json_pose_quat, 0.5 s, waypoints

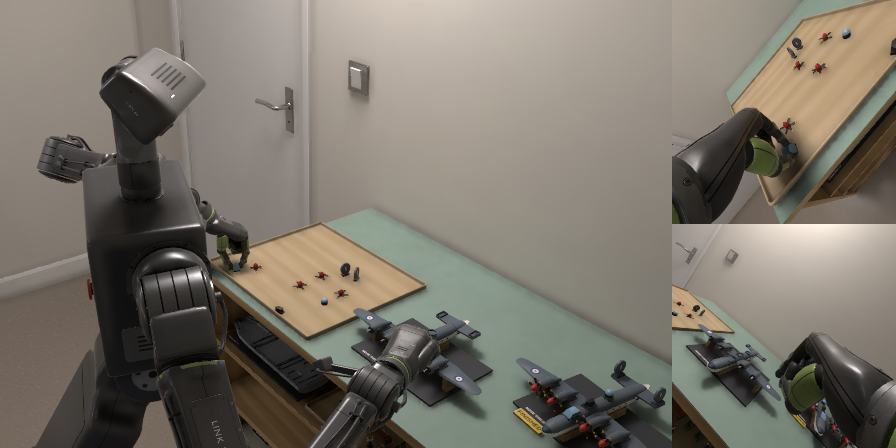R 439 -134 159, 45 46 -76, 54 53 65, 0, tips 21 44 80, 18 48 124, 6 44 74, -10 40 66, -22 38 59. L 250 532 20, 4 0 -100, -100 -2 -4, 3, tips 15 -34 125, 16 -60 126, 7 -44 70, -10 -40 62, -21 -40 55. Base. Camera -28 -1123 969, 28 85 -45, 95 -31 1
{"right": {"position": [0.439, -0.134, 0.159], "rotation": [0.126, 0.361, 0.866, 0.321], "gripper": 0.000, "thumb": [0.021, 0.044, 0.080], "index": [0.018, 0.048, 0.124], "middle": [0.006, 0.044, 0.074], "ring": [-0.010, 0.040, 0.066], "little": [-0.022, 0.038, 0.059]}, "left": {"position": [0.250, 0.532, 0.020], "rotation": [0.015, -0.713, 0.701, -0.015], "gripper": 0.003, "thumb": [0.015, -0.034, 0.125], "index": [0.016, -0.060, 0.126], "middle": [0.007, -0.044, 0.070], "ring": [-0.010, -0.040, 0.062], "little": [-0.021, -0.040, 0.055]}, "base": [0.000, 0.000, 0.000]}

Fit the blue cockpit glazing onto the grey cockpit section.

{"right": {"position": [0.438, -0.134, 0.159], "index": [0.017, 0.047, 0.125], "middle": [0.006, 0.044, 0.075]}, "left": {"position": [0.250, 0.532, 0.029], "rotation": [0.015, -0.717, 0.696, -0.016], "gripper": 0.000, "thumb": [0.016, -0.045, 0.122], "index": [0.017, -0.050, 0.123], "middle": [0.007, -0.044, 0.064], "ring": [-0.009, -0.041, 0.057], "little": [-0.021, -0.041, 0.052]}}
